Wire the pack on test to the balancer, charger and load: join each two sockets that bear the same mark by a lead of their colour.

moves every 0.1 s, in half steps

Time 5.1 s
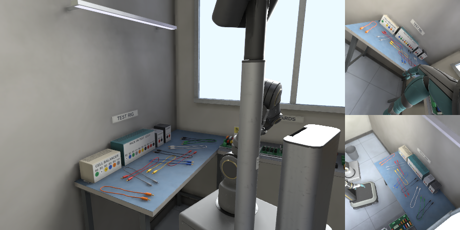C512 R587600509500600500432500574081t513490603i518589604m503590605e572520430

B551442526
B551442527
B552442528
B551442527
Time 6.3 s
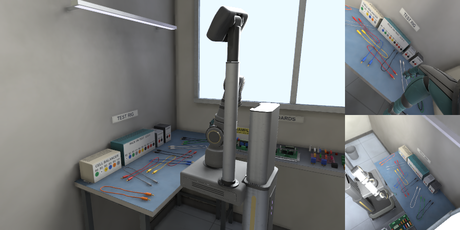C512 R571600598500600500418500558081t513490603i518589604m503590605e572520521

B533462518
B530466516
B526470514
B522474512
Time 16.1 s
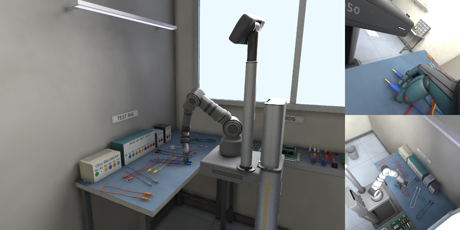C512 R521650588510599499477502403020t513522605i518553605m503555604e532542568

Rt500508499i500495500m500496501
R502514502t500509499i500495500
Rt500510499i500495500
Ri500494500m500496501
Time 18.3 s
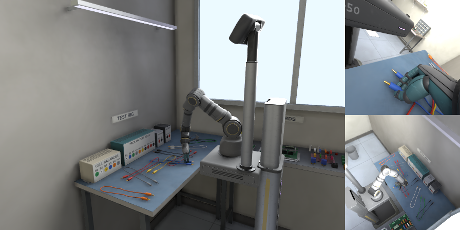C512 R521650587511599499477502403007t511528604i518547606m503549604e532543567

hold
hold
Ri498486494
Rm500496499
R503512507502500500500
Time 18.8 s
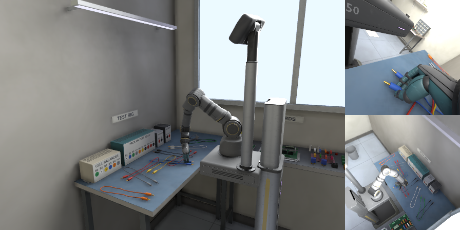C512 R521650587511599499477501403007t511529604i518547605m503548604e532543568

R501512506
hold
Rt504520492i499485494
Rt503514495i499490496m501498499
Rt502503499i500500499m500503501
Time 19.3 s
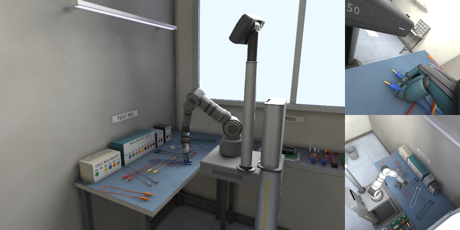C512 R521650587510599499477501403007t511529604i518547606m503548604e532543568

Rt502495500i500507500m500507501
Rt502494500i500508500m500508501
Rt502494501i500509500m500508502
Rt502493501i500508501m500508503
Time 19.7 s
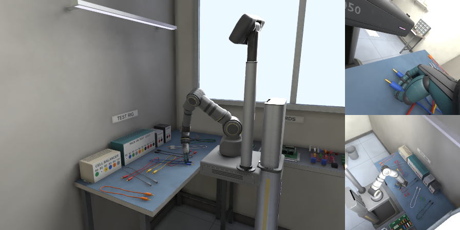C512 R522651588510599500477502403012t512527603i518551604m503551603e532543568

Ri500508501m500509503
Rt502492501i500508501
Rt501492502i500508502m500510504
Rt501492502m500511504
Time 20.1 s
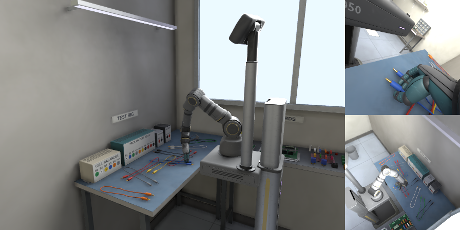C512 R522651588510599500477502403016t513525604i517555604m504552603e532543568

Rt500496501m500508503
Rt500505499i500500501m500502502
Rt500511497i500496499m500499501
R498510498
R500494502t500505499
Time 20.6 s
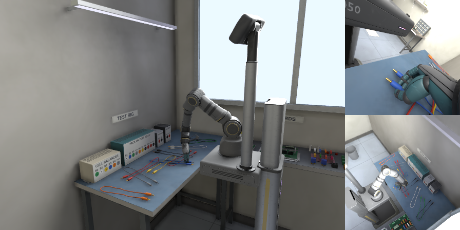C512 R521651588510599499477502403009t513530603i517552604m504551603e532543568

R497476504t500495501i500504501m500504502
R489456504t500495502
R481442505m500502501
R474448508t500496501i500501501m500502501
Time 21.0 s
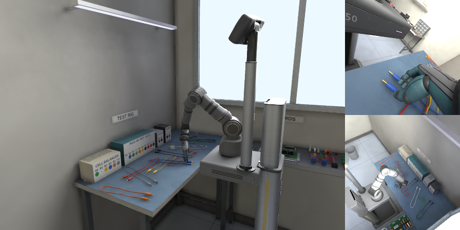C512 R520645588511599500477502403017t513526604i518556605m504554605e535539566

R472460507
R476474508
R483482505
hold
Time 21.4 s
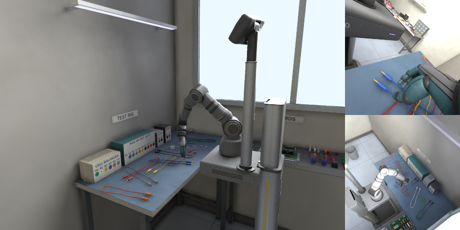C512 R516639589511599500477502403020t513524604i517556606m504555606e537537565

hold
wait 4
R500502500
hold
hold
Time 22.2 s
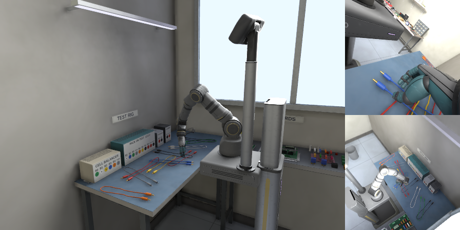C512 R515639589511599500477502403020t513524604i517556606m504555606e537537565

hold
R513512496500498500500e495506495
R524524492500494500500
R533536488500492500500
R532542489500492500500
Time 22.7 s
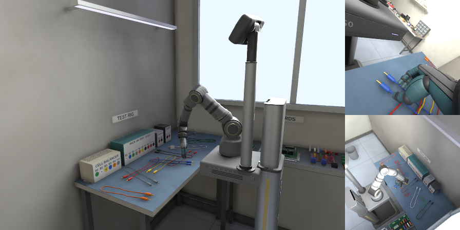C512 R518642588511599500480502402020t513524604i517556606m504555606e536538565

R524542492500494500500
R513538496
R504532499
R502526500
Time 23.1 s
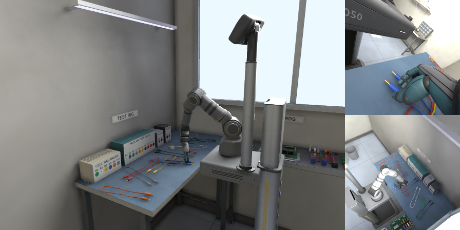C512 R522649587511599500482502402020t513524604i517556606m504555606e533541566

R500518500
hold
hold
R502508502m499503501
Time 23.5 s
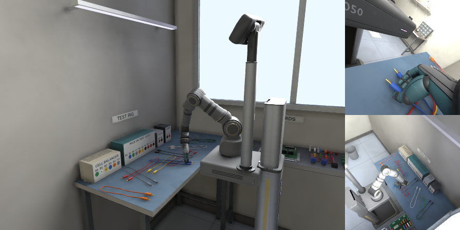C512 R521650587510599500482502402019t513524604i517556605m504553604e533542567

hold
Rt500503500i500497500m500500502
Rt500505500i500495500m500498501
Rm500497501
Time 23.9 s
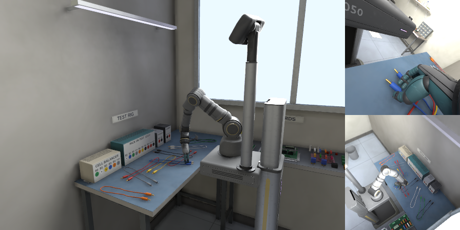C512 R521650586510599500482501402016t513525605i517555606m503553604e533542567

Rt500505500i500494500m500497501
Rt500505500i500493500m500497501
Ri500492499m500496501
Rt500499500i500496499m500495500
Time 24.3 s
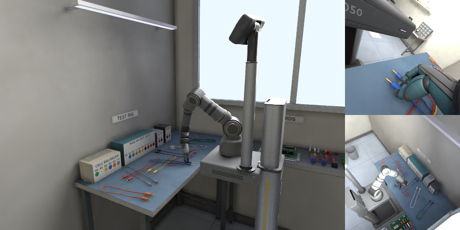C512 R521650586510599500482501402009t513529605i517552607m503550605e533542567

Rm500495500
Rt500500499m500495500
R503510509502500498500t500507498i500493498m500501500
Rt501513496i500491497m500499499
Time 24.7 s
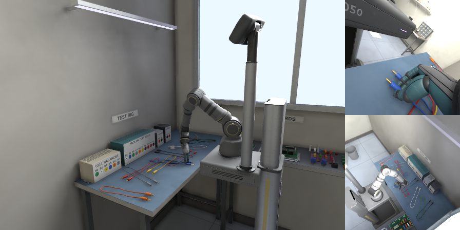C512 R521650586510600500483502402009t513528605i518550606m503548605e533542567

Rt501518494i500488496m500497499
Ri499486495
hold
Rm500496498
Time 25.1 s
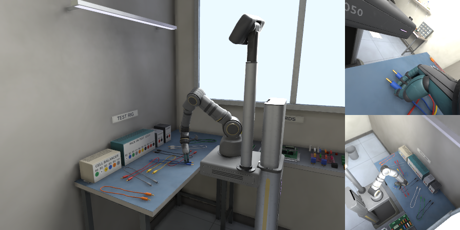C512 R521650586510599500483502402007t513531604i518551606m503549605e533542567

hold
hold
R501488506
R501466506e515478484
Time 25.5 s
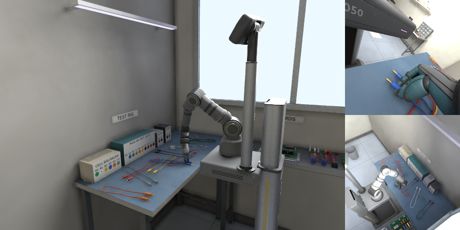C512 R522650587511599500483502402007t512530604i517550606m503549604e533542567

R500430502e533458475
R500404500e548444470
R500388500e564438471
R500386500e569442476
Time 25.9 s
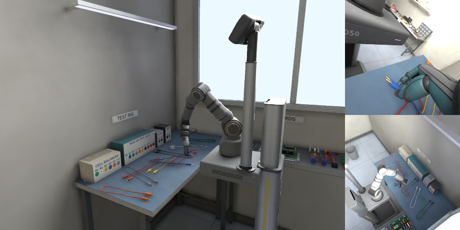C512 R521635587510599501482503402007t512530604i517550606m503549604e540533562

R500400500e562454481
R500424502
R502456502
hold
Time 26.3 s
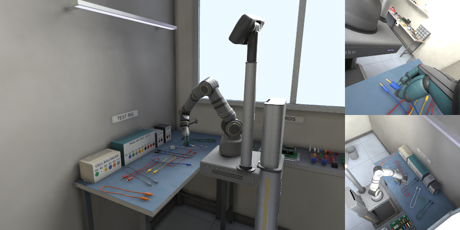C512 R522621587510599501482503402007t512530604i517550606m503549604e550526560

hold
hold
B501501500
B508506500
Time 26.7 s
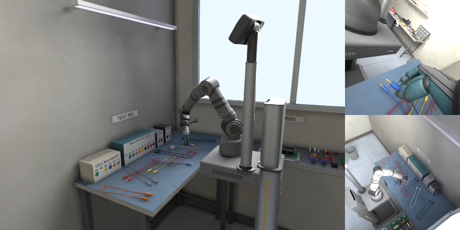C512 R522620587511599501482503402007t512530604i517550606m503549604e550526560

B519515499
B532524498
B541531498
B544533498
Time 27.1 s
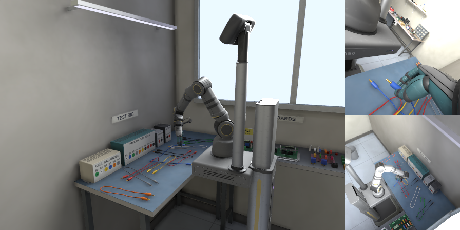C512 R511620586510599501482502402007t512530604i517550606m503549604e536526558

B541530498
B532523498
B519514499
hold
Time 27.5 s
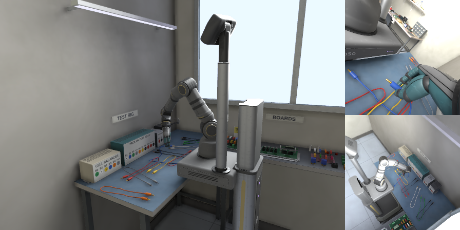C512 R490621584511599501482503402007t512530604i517550606m503549604e519526557

hold
R504498501
hold
hold
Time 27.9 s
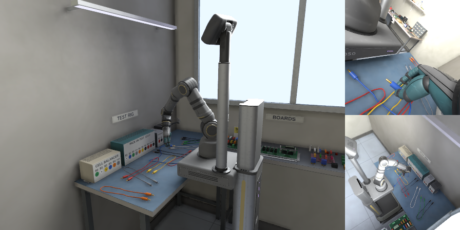C512 R491620584511599501482503402007t512530604i517550606m503549604e520526557

hold
hold
R507488519500504498500
R511478539503510496500
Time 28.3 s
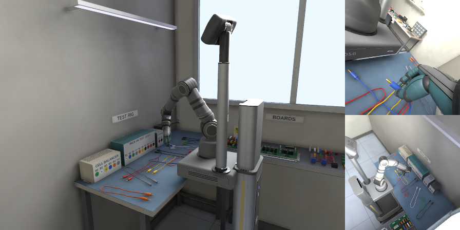C512 R492619585511599501480503402007t512530604i517550606m503549604e520526557

R513472555505524493500
R506474560510540488500
R497482552511552484500
R490488545511556482500
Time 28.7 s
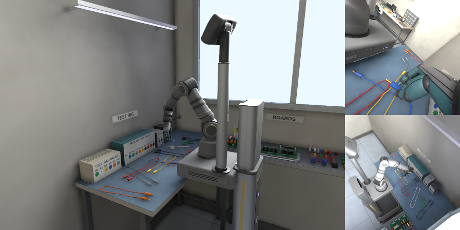C512 R493615595519598502458510410007t512530604i517550606m503549604e520526559

R485494536509556481500e484508497
R482496531507556481500
R479500525505556481500
R478502522503558482500
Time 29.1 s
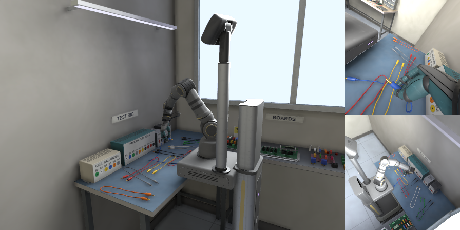C512 R490615600531595498432521430007t512530604i517550606m503549604e517528558

R476506520501558482500
R476506518501558484500
R474508518499558486500e476516496
R475508516499558486500
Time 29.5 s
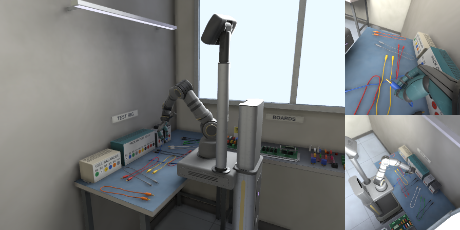C512 R486616603537592485414528458007t512530604i517550606m503549604e514530558

R473510514496558487500
R474510512496558487500
R474512510495560491500
R474510510495560491500
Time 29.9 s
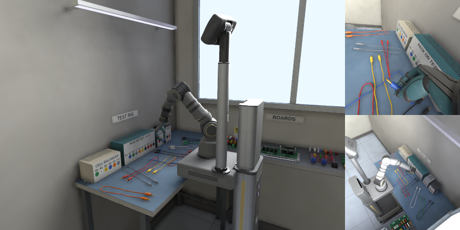C512 R481618604536588469407534490007t512530604i517550606m503549604e510533558

R472512507497560493500e486510489
R473514505497560495500
R471514503496560497500
R471514503498560500500
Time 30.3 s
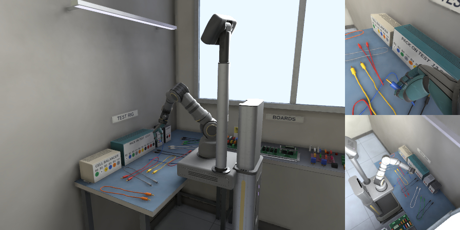C512 R476620605525586456410538523007t512530604i517550606m503549604e508534556

R471516501498560500500
R472516499500560500500e497502471
R472516497502560500500e498502465
R470516495504560501500e499500459
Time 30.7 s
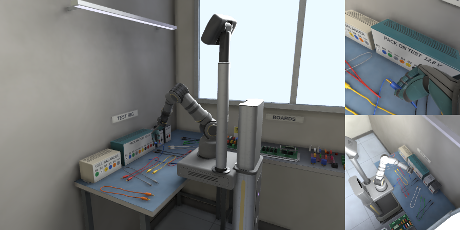C512 R470623604507586450425538554007t512530604i517550606m503549604e508534552

R469516492506560503500e502498456
R468518488508558503500
R468520488510558502500
R466520484512558500500
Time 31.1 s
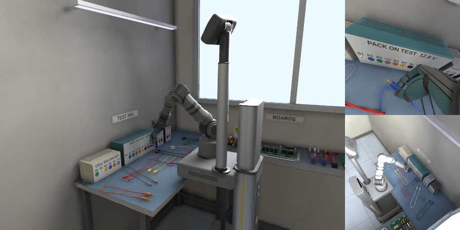C512 R463626602489589455449534579007t512530604i517550606m503549604e508534544

R466520484513560498500
R465520480514560499500e486540416
R463522477515558497500e480560407
R462520475515558495500e477580398
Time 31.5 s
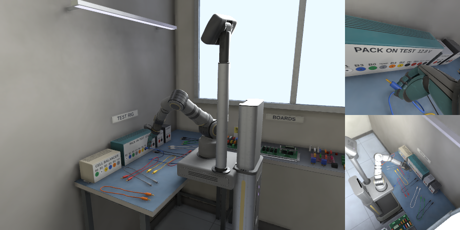C512 R457630599477592469481527594007t512530604i517550606m503549604e506540530

R460522473516558493500e477602400
R459522470516558491500e480618405
R459524466516558489500
R458524462516558489500
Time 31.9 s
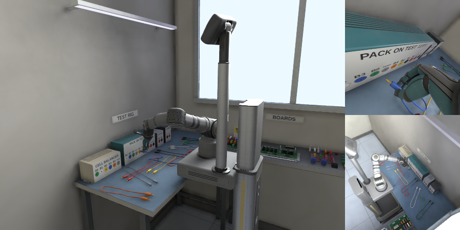C512 R450633595475595485511519598007t512530604i517550606m503549604e502559513

R457526456515558486500
R458526452513554486500
R464524453508546487500
R473520459506536491500
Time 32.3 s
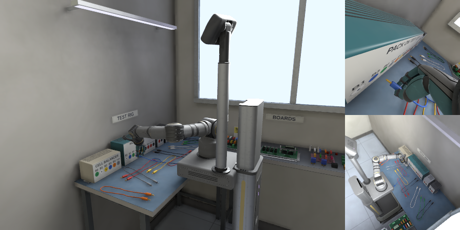C512 R443639586481598501546508588007t512530604i517550606m503549604e500577509

R481514468503524494500
R487508479503514496500
R494504489500506498500
hold
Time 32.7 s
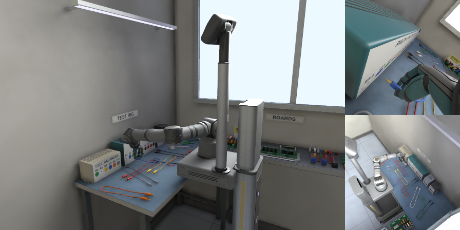C512 R440640582484599505554505584007t512530604i517550606m503549604e499581510

hold
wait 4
R501498504
hold
hold
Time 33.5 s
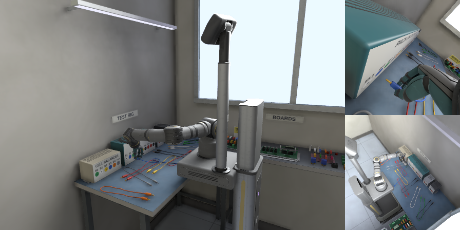C512 R440640582484599504554505584007t512530604i517550606m503549604e499580511

hold
R495500507498504498500
R490500512497506495500
R485500518495510493500
R484500520495510493500
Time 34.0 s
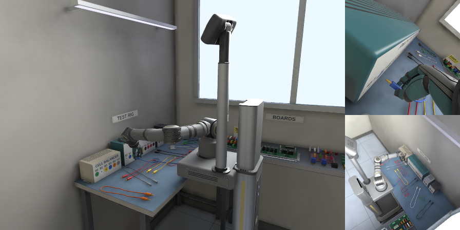C512 R439640583486599503556505582007t512530604i517550606m503549604e496581514

R485500518
R487500514
R488500512
R488500510
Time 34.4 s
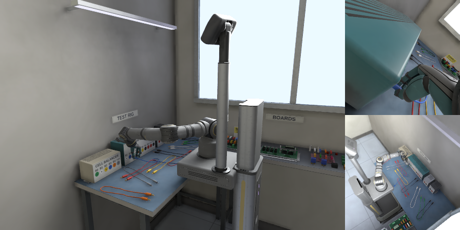C512 R436640586488599502559505581007t512530604i517550606m503549604e493581519

R488498508
R488498508
hold
hold
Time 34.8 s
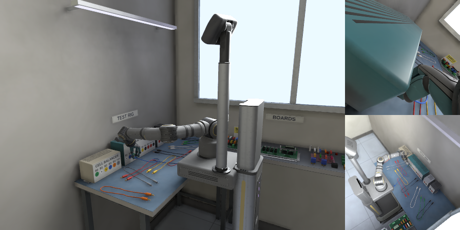C512 R436640586489599502559505580007t510531604i517550606m503550605e492581521

hold
R500500500e501508494
R509500495
R516500491
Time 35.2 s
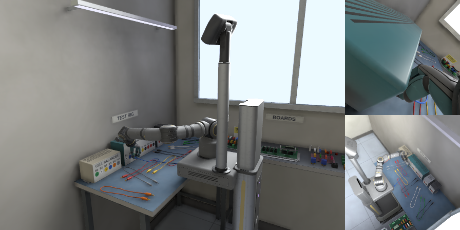C512 R436640586488599502559505581007t511531604i517550606m503550605e493582520

R521500487
R516498491t502513496i500489496m501496499
hold
hold
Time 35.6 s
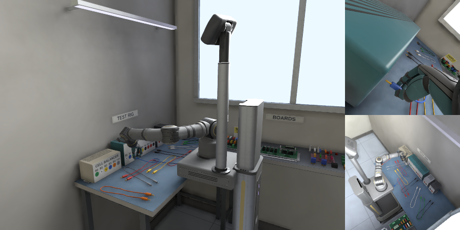C512 R438640584488599502559505581007t511530604i518549606m504549605e495582516

R502500502
hold
hold
R497498504502504502500
R493498507503506505500
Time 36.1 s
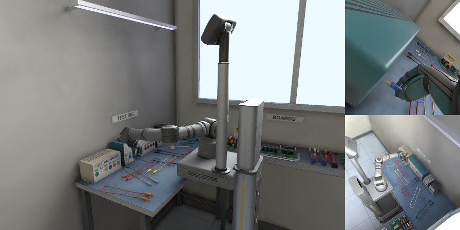C512 R439640584488599502559505581007t511530604i518549606m504550605e495582516

R490498510503506505500t503512496i499491497
R488500510
R488500510
R486500510t502512496m500497499
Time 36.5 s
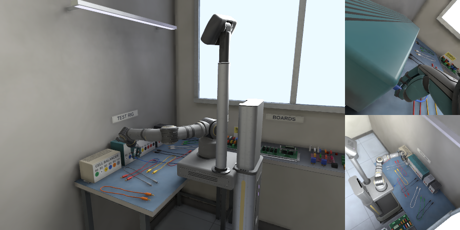C512 R436640586486599504561505579007t511530605i518549606m504549605e494582518

R488498510
R490498508
R493498507
Rt503513496m500496498
